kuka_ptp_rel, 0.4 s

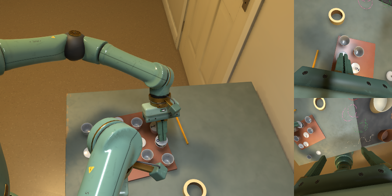R joints 125 27 -94 100 -106 115 -146, 466 -94 281, 0 0 -100, 0 -100 0, 110. L joints 81 35 -71 70 119 -84 -26, 624 163 73, 10 -49 -87, -98 -19 0, 2. Torso joints 265. Camera 463 -356 951, 11 61 -79, 99 -8 8

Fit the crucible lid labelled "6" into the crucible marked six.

L: PTP_REL {A1 -0.98, A2 -0.31, A3 -0.13, A4 -0.28, A5 -1.31, A6 1.03, A7 -0.68}
L: GRIP(0.0)
